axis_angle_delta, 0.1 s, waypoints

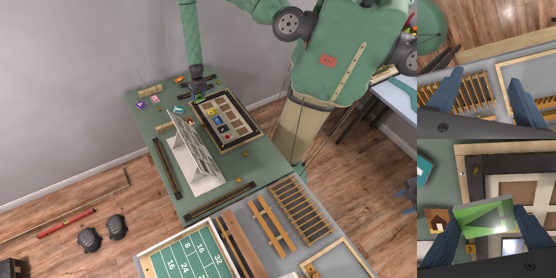R 134 -661 110, 9 9 -99, -89 46 -4, 67. L 502 408 334, 0 0 -100, 92 39 0, 58. Base. Camera 1115 -153 1267, -51 -23 -83, -41 91 1

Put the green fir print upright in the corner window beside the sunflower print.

right position: -2.1 2.4 -2.5; rotation: 0.04 -0.07 -1.00 6.0; gripper: 6.3
left position: 0.1 0.0 -0.1; rotation: -0.57 0.64 0.51 0.4
base: 0.0 0.0 0.0
